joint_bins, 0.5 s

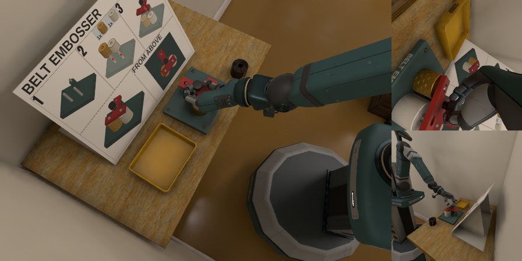R joints 5 14 131 -25 -71, 598 -70 91, 54 -61 -57, 71 70 -8, 20, tips 15 28 124, 21 63 126, 4 64 125. Torso joints 477. Camera 541 273 718, 5 -34 -94, -97 -24 3

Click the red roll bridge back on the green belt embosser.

128 131 128 125 128 11 129 136 125 128 123 126 128 125 127 128
